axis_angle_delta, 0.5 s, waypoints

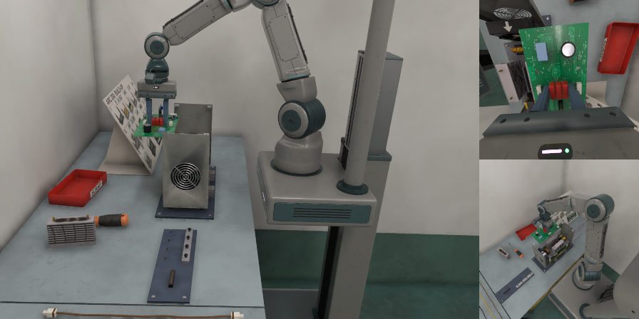R 497 -42 235, 0 0 -100, 100 0 0, 35. Base. Camera 320 1250 639, -6 -92 -38, -100 4 6

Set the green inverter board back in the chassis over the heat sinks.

position: -6.7 -0.3 -0.4; rotation: -0.03 1.00 0.07 0.3; gripper: 2.9
base: 0.0 0.0 0.0
